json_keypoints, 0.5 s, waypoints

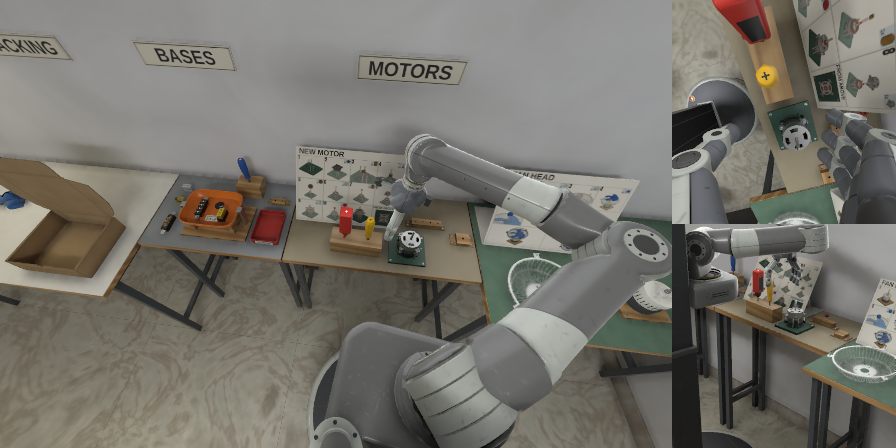R 528 108 213, 2 6 -100, 98 -22 0, 112, tips 0 -72 176, 30 63 178, 0 62 178, -30 61 178. Base. Camera 9 174 912, 54 14 -83, 26 -97 0
{"arm": {"points": [525.8, 100.9, 333.2, 463.7, 122.6, 213.2, 592.2, 94.0, 213.7], "thumb": [0.0, -72.5, 176.4], "index": [30.3, 63.0, 178.2], "middle": [0.0, 62.4, 178.1], "ring": [-30.3, 61.2, 178.0]}, "base": [0.0, 0.0, 0.000]}

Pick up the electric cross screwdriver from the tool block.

{"arm": {"points": [516.6, 179.4, 353.9, 469.9, 187.0, 233.9, 564.5, 180.6, 234.1], "thumb": [0.0, -54.5, 176.1], "index": [30.3, 43.8, 178.2], "middle": [0.0, 43.2, 178.1], "ring": [-30.3, 42.1, 178.0]}}
